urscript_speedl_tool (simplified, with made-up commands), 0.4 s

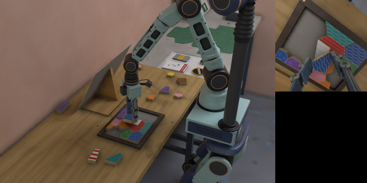R -35 1018 1394, 0 100 0, 40 0 -92, 54. Base. Camera 1086, 0 54 84, 100 1 0

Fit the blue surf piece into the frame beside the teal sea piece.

speedl(in_tool([0.156, 0.013, 0.003, 0.00, -0.01, -1.25]), a=5)
rq_move(165)
set_base([0.000, 0.000, 0.000])
